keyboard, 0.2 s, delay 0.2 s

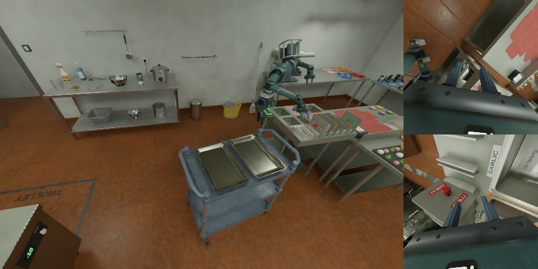R 1046 855 1305, 49 78 -39, -38 59 71, 47. L 1438 808 2028, 24 93 -28, 61 -37 -70, 42. Base. Camera 1882, 2 64 76, 100 -3 0

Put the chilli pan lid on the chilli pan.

R> d2 r6 s26 i2 l7
